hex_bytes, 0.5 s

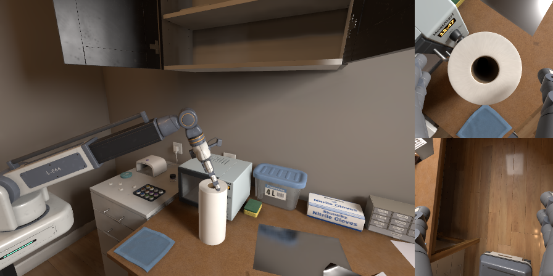R -297 280 -43, 66 75 6, -37 39 -84, 126, tips 0 -75 146, 12 74 147, -12 74 147. L 23 345 661, 36 93 6, 19 -1 -98, 126, tips 0 75 145, 12 -74 147, -12 -74 147. Camera 612, 0 28 96, 100 -1 0

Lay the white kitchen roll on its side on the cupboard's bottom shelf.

800801800800800800000800800800800800800800800800769827ACD800800800000800800800800800800800800800
